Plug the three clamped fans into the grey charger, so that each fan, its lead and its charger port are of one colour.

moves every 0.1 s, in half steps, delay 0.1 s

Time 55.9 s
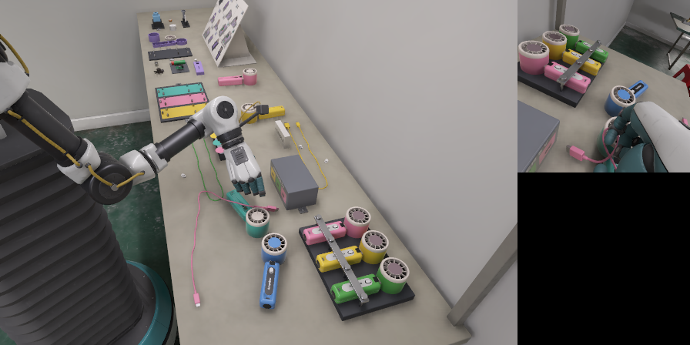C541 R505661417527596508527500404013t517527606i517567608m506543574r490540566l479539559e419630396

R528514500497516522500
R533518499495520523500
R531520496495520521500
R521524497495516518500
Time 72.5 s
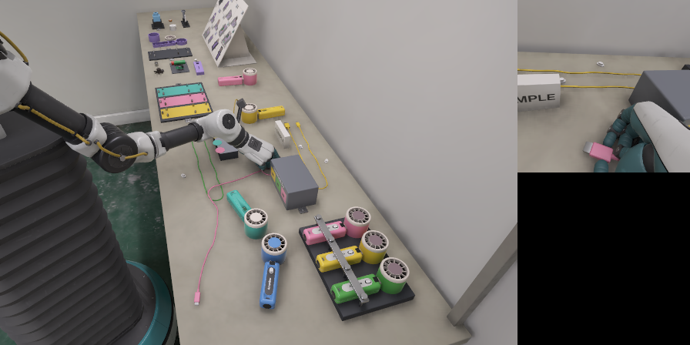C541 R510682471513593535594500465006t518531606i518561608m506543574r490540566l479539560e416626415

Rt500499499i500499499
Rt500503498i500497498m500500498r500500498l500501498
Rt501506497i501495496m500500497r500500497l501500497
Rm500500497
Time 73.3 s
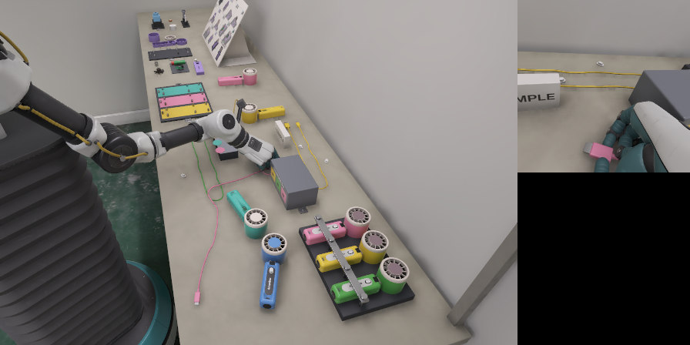C541 R510682471513593535594500465003t518533605i518560607m506544569r490540561l479539555e416626415

Rm500500497l500500498
hold
R496498499t501509496i502488494m500500497r500501498l500501498
R496494499t502513494i503486492
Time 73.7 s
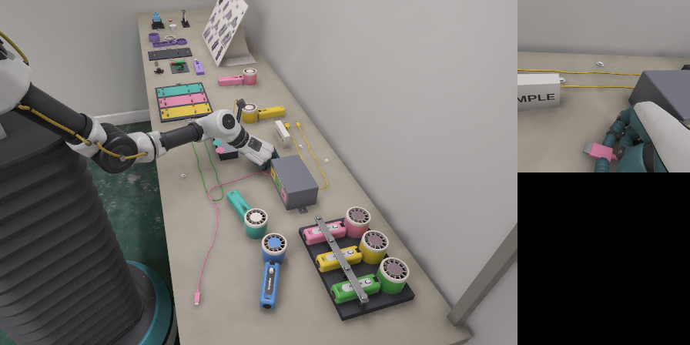C541 R510682471513593535594500465003t518534605i518559608m506544566r490540559l479540553e416626415

R496486499m500501498r500501498
R498474500i503486493m500501498l500501499
R494468499502508498500t501508497i502491496r499501498
R488470496502518498500t500506498i501493497m500501499l500501499
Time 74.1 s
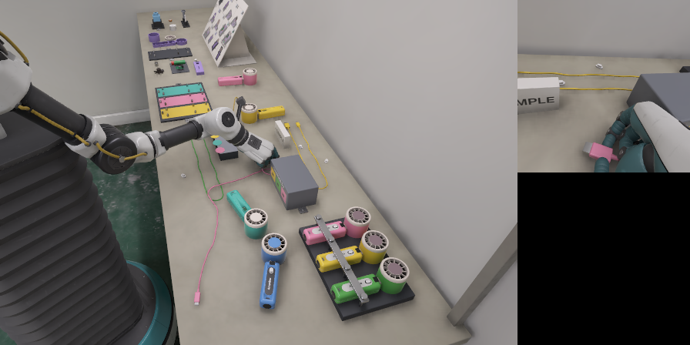C541 R509679471514593535593500463003t518533606i518559608m506545563r490541557l478541551e415627415

R481476493500526500500r500501499
R479478491500532500500i501492496r500502499
R477482493502536500500
R475482490502538500500
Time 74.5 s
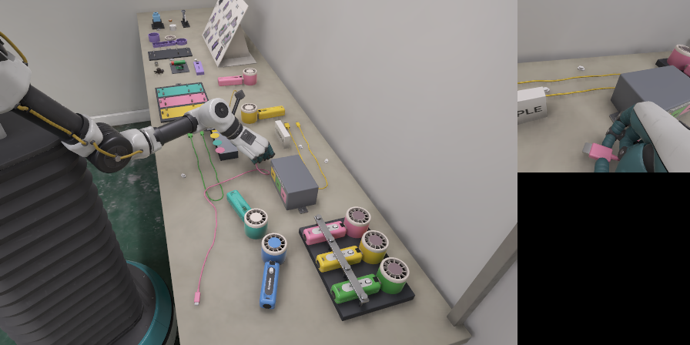C541 R506675469521592532583501444004t518533606i518559608m506545563r490543556l478542551e412627417

R475480492500538500500
R475480490500538500500
R477482491500536500500
R477482491502536500500
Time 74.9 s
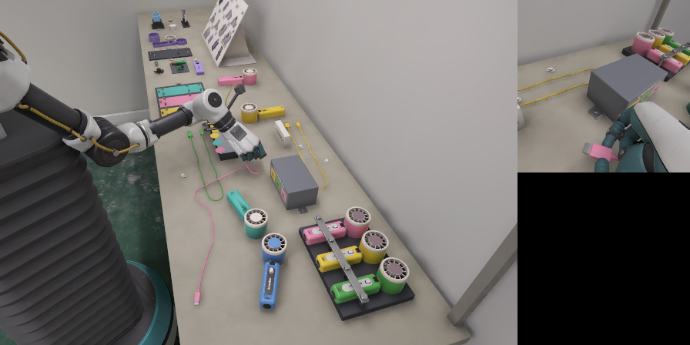C541 R501671467529592526565501424004t518533606i518559608m506545563r490543555l478542551e410625422

R480484485502536500500
R488488472500536500500
R498494455500536500500
R507500440500534500500
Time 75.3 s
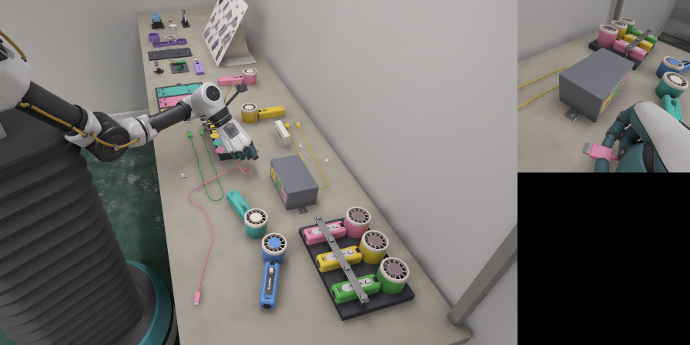C541 R500670461535592519543502410004t518533606i518559608m506545563r490543555l478542551e411624423

R512502433500532500500
R514502429500530500500
R516502434500524500500
R517504436498514502500
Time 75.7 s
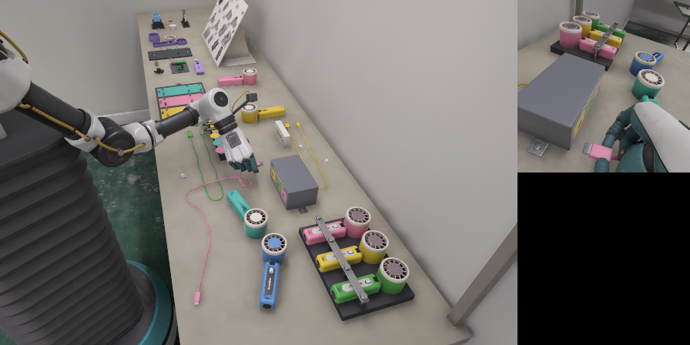C541 R503671447538592511523503403004t518533606i518559608m506545563r490543555l478542551e415625418

R519502438498508500500
R521502440
R521502440
R523502441
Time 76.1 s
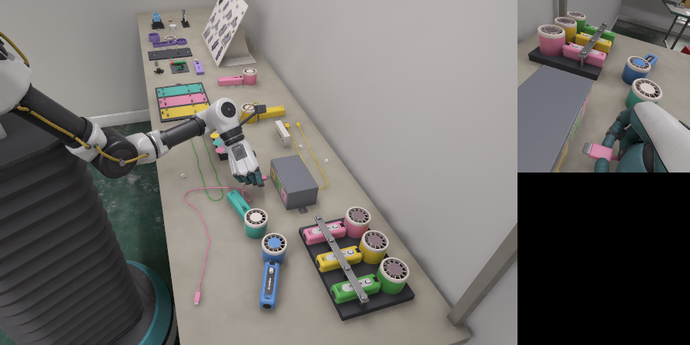C541 R508672434538592509520502402004t518533606i518559608m506545563r490543555l478542551e418628410

R520504446
R519502454
R515502466
R512500475500500500500
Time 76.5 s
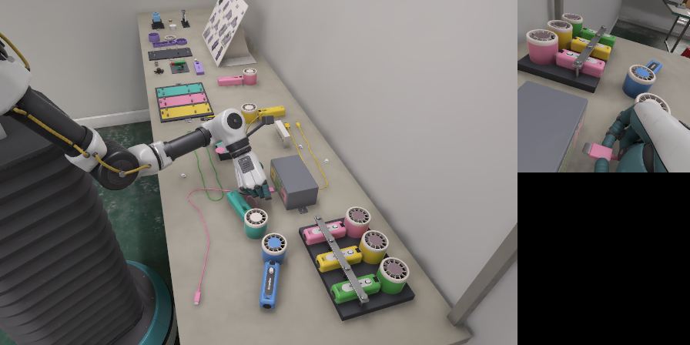C541 R512674424538592509520502402004t518533606i518559608m506545563r490543555l478542551e420629402

R509500483
R506500487
hold
R498498498
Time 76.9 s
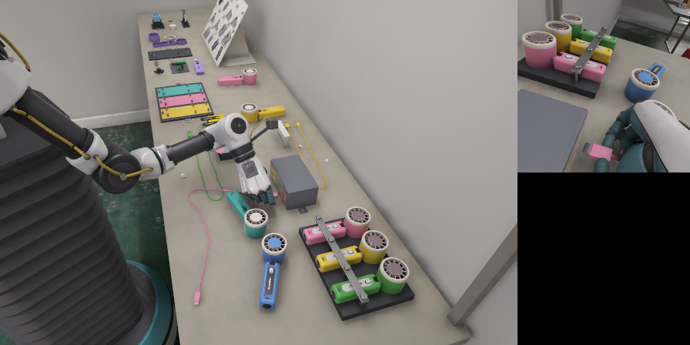C541 R514674421538592509520502402004t518533606i518559608m506545563r490543555l478542551e421629401

hold
R498496500
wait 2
R500496500502498500500
R502496498504498499500
R504496499
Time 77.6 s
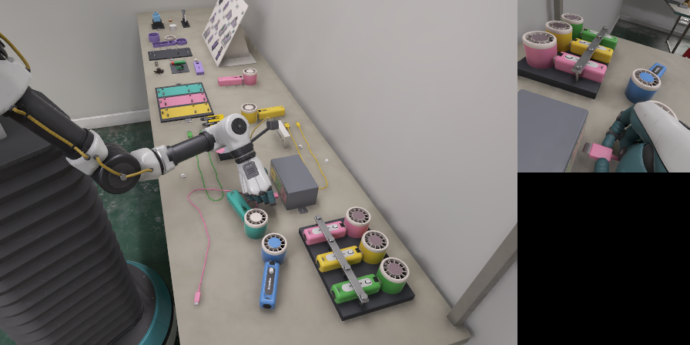C541 R514674421538592511520503402004t518533606i518559608m506545563r490543555l478542551e422629400

R506496501
R506494503
R504496503
R502496502
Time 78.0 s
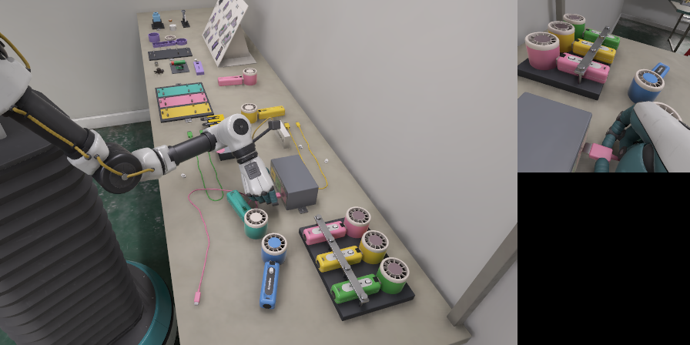C541 R516674421538592511520504402004t518533606i518559608m506545563r490543555l478542551e423628400

hold
hold
R500496500
hold
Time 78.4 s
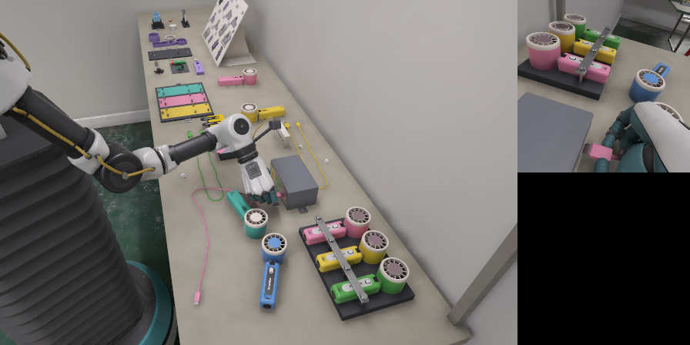C541 R516674421538592511520504402004t517533606i518559608m506545563r490543555l478542551e423628401

hold
Rt502507497i502490494
Rt502509496i502489493
Rt502510495i503487492
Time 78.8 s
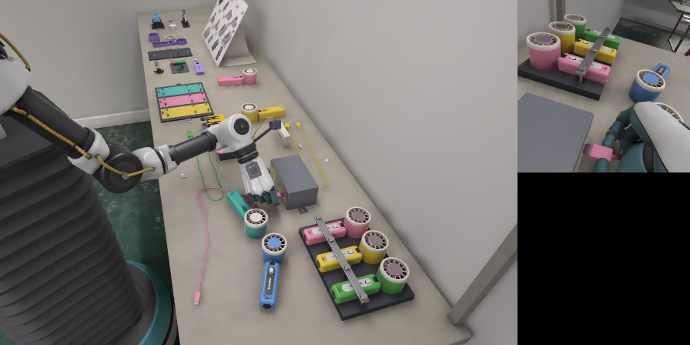C541 R516674421538592511520504402004t518533606i518559608m506545563r490543555l478542551e423628401

R496496499t502512494i503486491
R494496499t502513493i503485490
R494496499t502514493i501484489
R492496499t501510496i501488492
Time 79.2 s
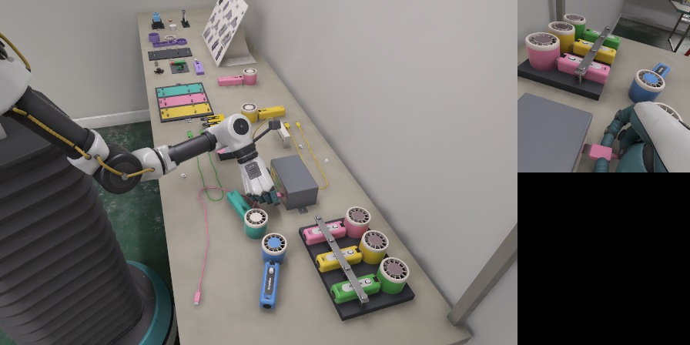C541 R516674421538592511520504402003t518533606i518558608m506545563r490543555l478542551e422628400

Rt501505498i502492496
hold
hold
hold
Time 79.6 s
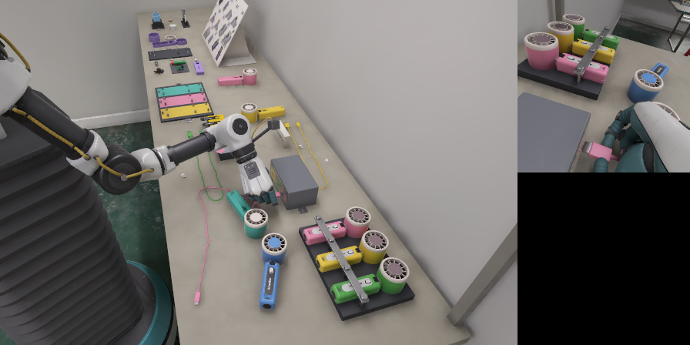C541 R515674421538592511520504402004t519533606i519559608m506545563r490543555l478542551e422628400

R496496499500494502500
R494496499501488504500
R496496499
hold
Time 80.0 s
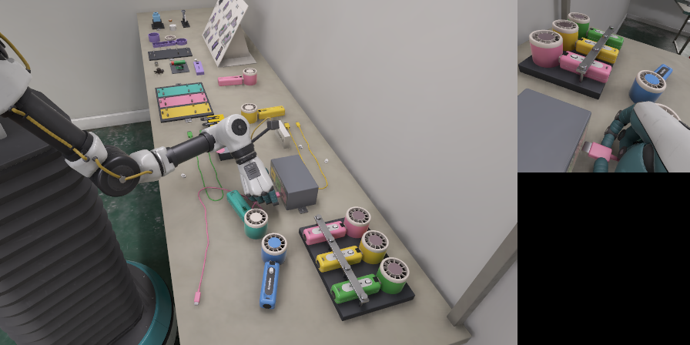C541 R515674421536592514526505403004t519533606i519559608m506545563r490543555l478542551e421629398

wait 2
R500496502
R502496502
R502496502
R502496500
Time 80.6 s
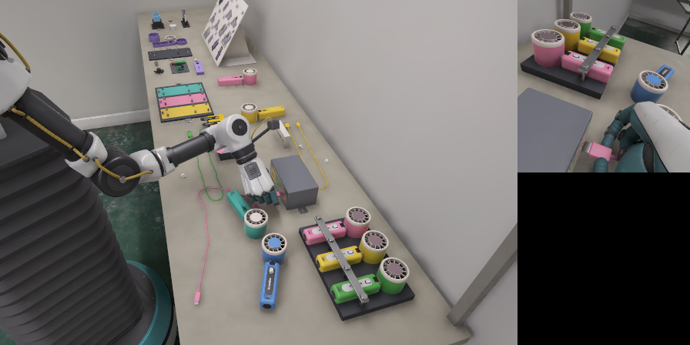C541 R515674422536592514525505403004t519533606i519559608m506545563r490543555l478542551e422629399

R502496500
hold
Rt501507497i501491494
Rt501509496i501489493
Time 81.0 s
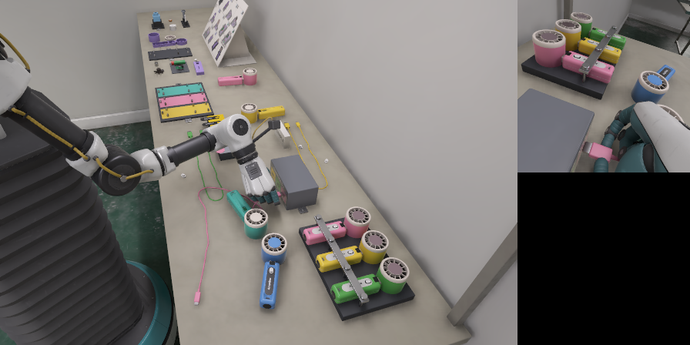C541 R516674422536592514525505403004t518533606i519559608m506545563r490543555l478542551e422628399

Rt501511495i502488492
Rt501512494i502487492
Rt502514494i503486491
R502494502500498500500t502514493i498485490
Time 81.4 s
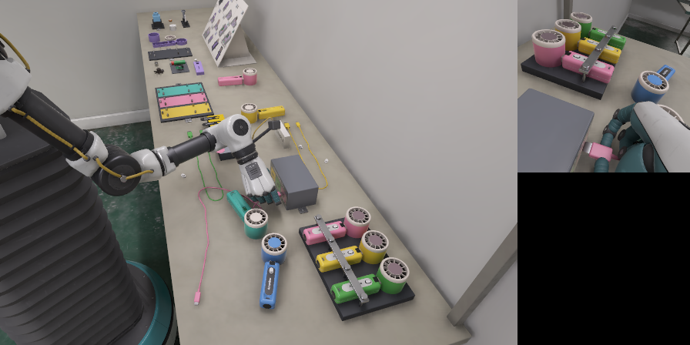C541 R515674421536592514525505403003t517533606i526557607m506545563r490543555l478542551e422629399

Rt504515493
Rt503510496i501490495
Rt502508496i501491496
R500498502t503515492i503486492r500500501
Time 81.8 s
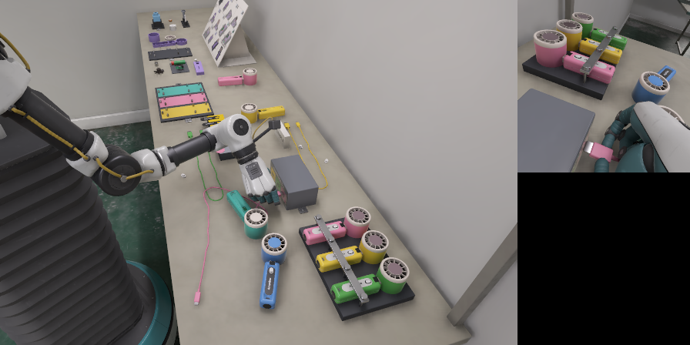C541 R516674422535592514526505404004t518533607i518558607m506545563r490543555l478542551e422628399

R502498502500502500500t504522487i505480486m500500501
Rt504525484i506477483
R504496503t505526483i506476482
Rm500500499r500500499
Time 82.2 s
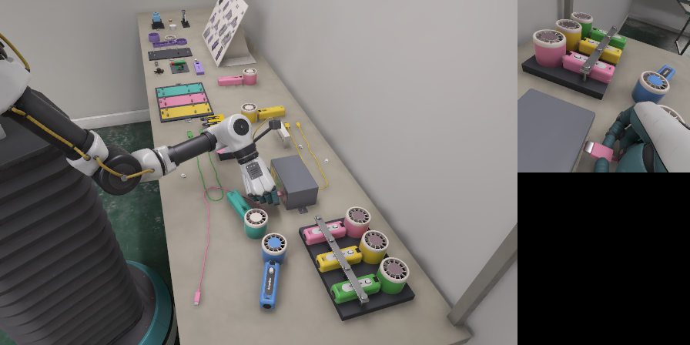C541 R516674422535593514525505403003t518534606i518558607m506545563r490543556l478542551e423628399

Rt505526483
R504496503
hold
hold
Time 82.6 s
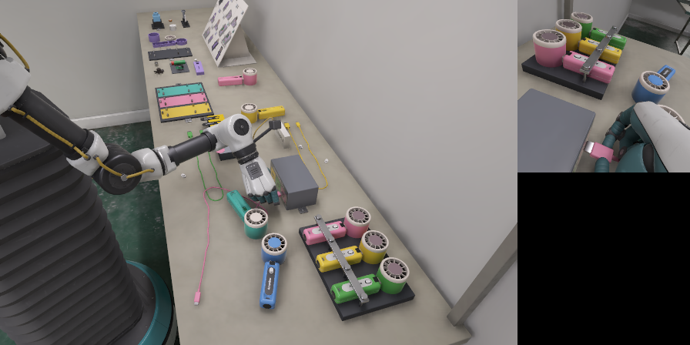C541 R516674422535593514525505403003t517534606i518558607m506545562r490543556l478542551e423628399

R498496500t504524484i505478484
R492498499t504521487i504480487
R492498497t504519488i504482488
R490498499t503516491i503485491l500501500
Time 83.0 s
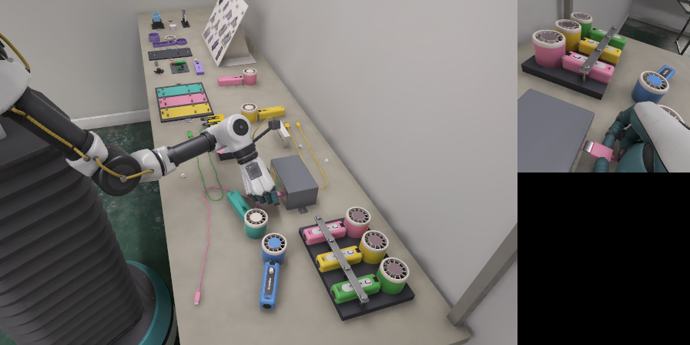C541 R515674421535592514525505403003t519534606i519558607m506545562r490543556l478542551e422629399

Rt502511495i502489494m500501498r499501498l500501499
Rt500507497i501493497
R498496500m500500499r500500499
Rt500507497m500499501r500500501
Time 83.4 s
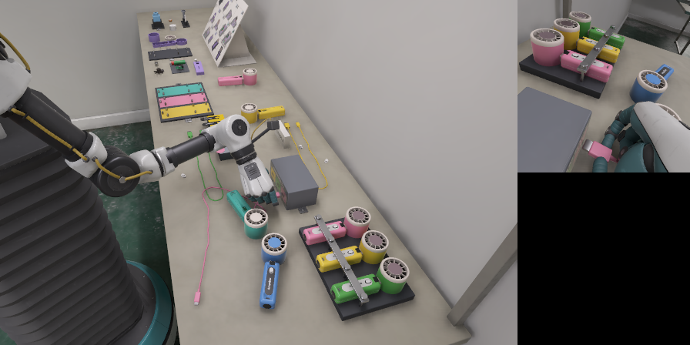C541 R515674421535593514525505403004t520533607i518559608m506546561r490544554l478543550e422629398

Rl501499501
R498496500500498502500
R496496499499494508500t500507497m500500501
R496496499498492512500
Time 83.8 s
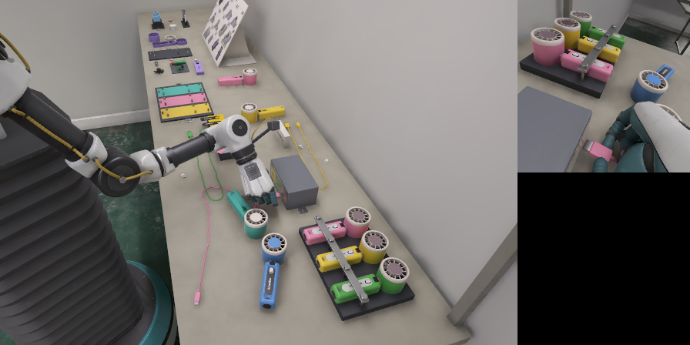C541 R515674421533593514527505404004t519533607i518559608m506545562r490544556l478542550e422629398

R496498499500490514500
R496498497500492512500
R498498498499496506500
hold
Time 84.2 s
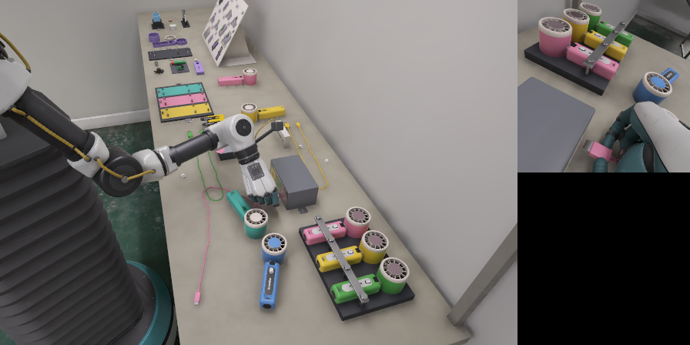C541 R514675421525596515531507405004t519533607i518559608m506545562r490544556l478542551e424628398

hold
hold
R498494502
R500494502500502500500
R502494502
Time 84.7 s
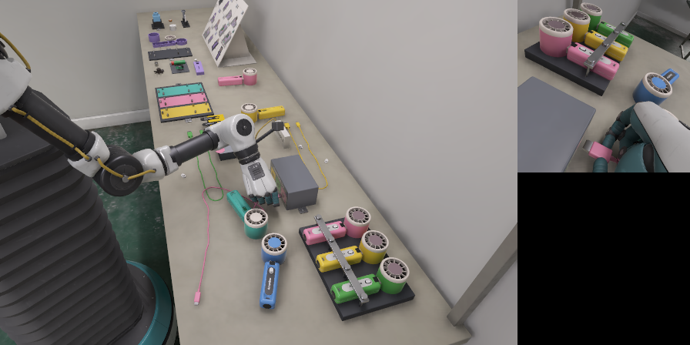C541 R514675421525596515531507405004t519533607i518559608m506545562r490544556l478542551e424628398

R504496503
R504496503500500500500
R502496500
R502496500
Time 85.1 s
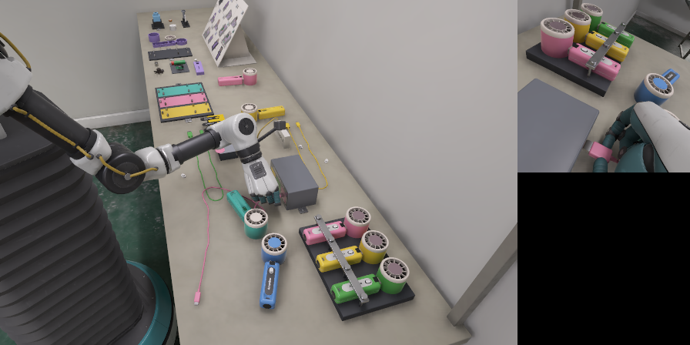C541 R515675421524596515531507405004t519533607i518559608m506545562r490544556l478542551e425627399

hold
hold
Ri502492495
Rt500506497i502492496
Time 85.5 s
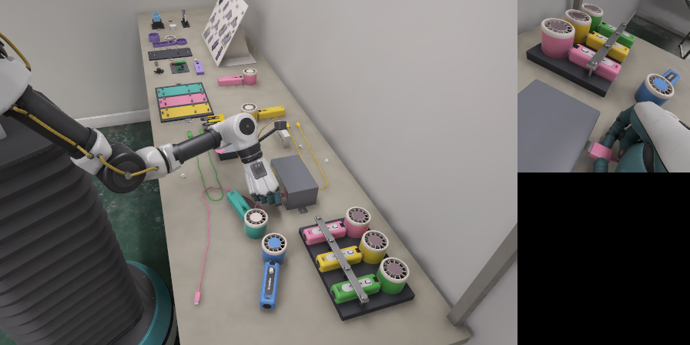C541 R516675421524596515531507405004t519533606i518559608m506545562r490544556l478542551e425627399

Rt500507496i502492495
Rt500509496i501490495
R500496502t501515493i502485491m500500501r500499501l500500501
R502496502500502500500t502517491i504483489
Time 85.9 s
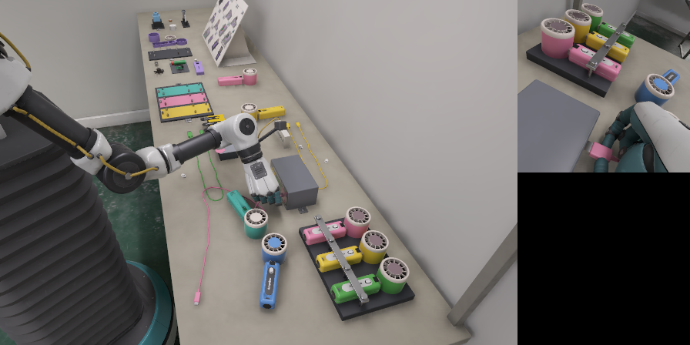C541 R516675421525596515531507405004t518533606i518558608m506545563r490543556l478542551e425627399

R502494502t502515492i503485490
R501494504t502517490i503483488r500500499
Rt503520488i505481487m500500499
Rt503522487i504478485
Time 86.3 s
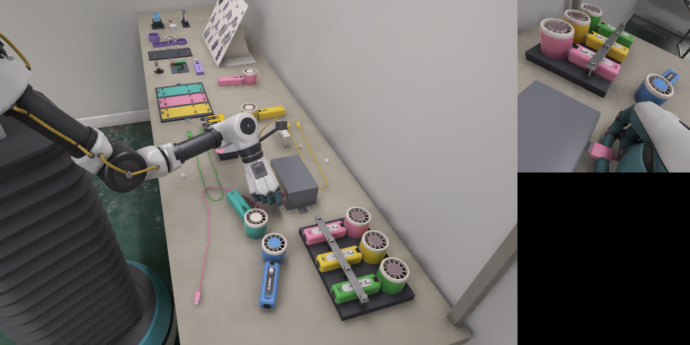C541 R516675421524596514530507405003t518534606i519558608m506545563r490543556l478542551e426626400

Rt504524485i506477483
Rt504525483i506476481l501500499
R502496502
Ri506476482
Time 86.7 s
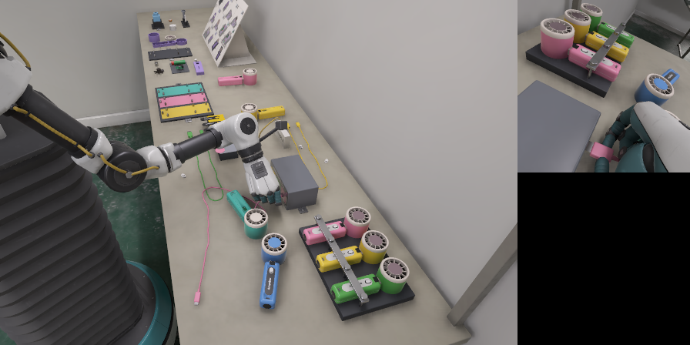C541 R516675422524596515530507405003t518534606i518558607m506545562r490543556l478542551e426626400

R504494503502502500500
R505494505506504501500
R507494505
R507492505502502500500
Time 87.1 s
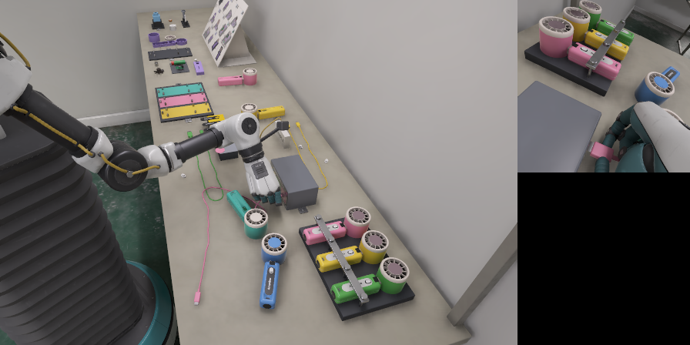C541 R516675422524596516528509404002t517534606i518558607m506545562r490543556l478541550e427626400

R507494505
hold
hold
hold
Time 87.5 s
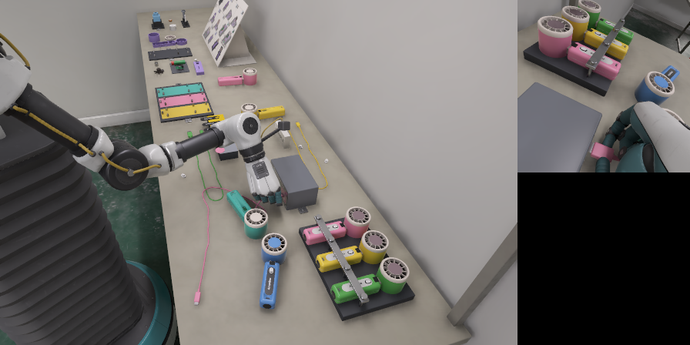C541 R517675422524596516527509404002t517534606i518559607m506545562r490543556l478541550e427626400

R507494507502502500500
R509492509
R511492510502502500500
R511494510502502498500
